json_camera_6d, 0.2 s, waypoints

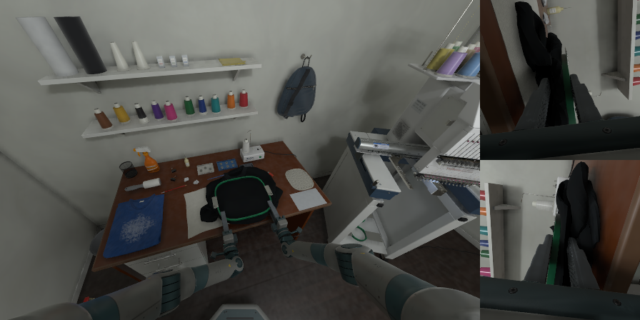R 177 267 984, -28 -64 72, 0 75 66, 25. L -95 318 929, -26 -64 73, 0 -75 -66, 34. Base. Head 0 43. Camera 869, 0 -73 -68
{"right": {"position": [0.177, 0.267, 0.984], "rotation": [0.961, -0.180, 0.208, -0.002, 0.750, 0.661], "gripper": 0.025}, "left": {"position": [-0.095, 0.318, 0.929], "rotation": [-0.965, 0.170, -0.198, 0.002, -0.753, -0.658], "gripper": 0.034}, "base": [0.000, 0.000, 0.000], "head": [-0.001, 0.750]}

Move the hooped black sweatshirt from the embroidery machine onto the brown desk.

{"right": {"position": [0.176, 0.267, 0.984], "rotation": [0.964, -0.180, 0.197, 0.005, 0.751, 0.660], "gripper": 0.034}, "left": {"position": [-0.095, 0.317, 0.928], "rotation": [-0.963, 0.175, -0.204, 0.002, -0.754, -0.657], "gripper": 0.035}, "base": [0.000, 0.000, 0.000], "head": [0.000, 0.750]}
